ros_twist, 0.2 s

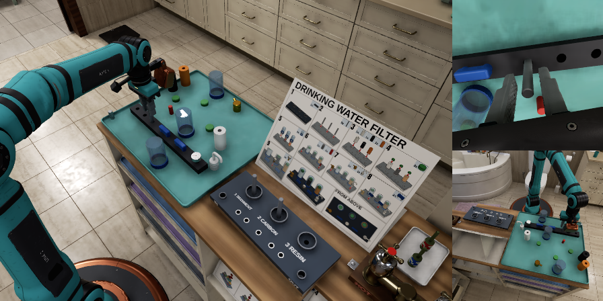R 633 152 87, 0 -1 -100, 18 98 -1, 28. Camera 48 -571 844, 55 38 -74, 54 -84 -3

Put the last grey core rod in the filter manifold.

twist: {linear: {x: -0.002, y: -0.001, z: -0.001}, angular: {x: 0.00, y: 0.00, z: 0.00}}
gripper: {position: 0.028}
